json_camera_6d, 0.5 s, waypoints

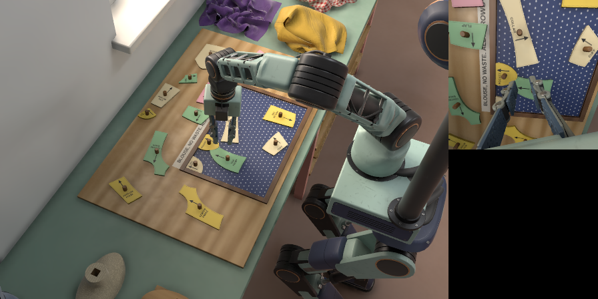R -4 -36 1466, 0 60 80, 100 6 -4, 28. Base. Camera 1220, 0 -60 -80
{"arm": {"position": [-0.004, -0.036, 1.466], "rotation": [0.070, -0.797, 0.600, 0.998, 0.058, -0.040], "gripper": 0.028}, "base": [0.000, 0.000, 0.000]}

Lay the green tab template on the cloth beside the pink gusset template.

{"arm": {"position": [-0.067, -0.171, 1.568], "rotation": [0.182, -0.787, 0.590, 0.983, 0.145, -0.110], "gripper": 0.028}, "base": [0.000, 0.000, 0.000]}
